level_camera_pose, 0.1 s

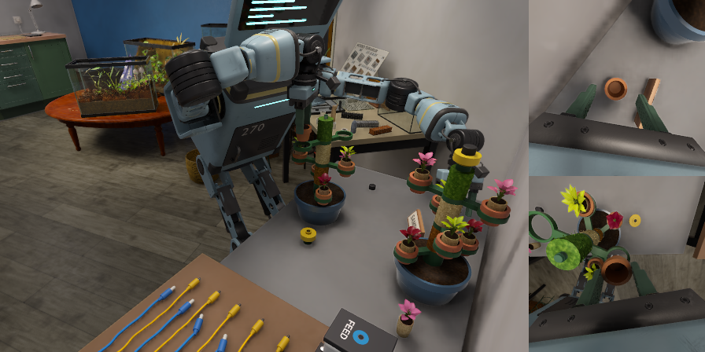R 104 337 860, 1 100 0, -42 0 -91, 48. L 555 580 774, -6 94 -34, -98 0 18, 69. Base. Camera 1373, -1 50 86, 100 2 0
R526584465501600500458500409048 L639645444494594466402500518069 B500500500

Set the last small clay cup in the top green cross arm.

R526590465501600500458500409046 L639651443
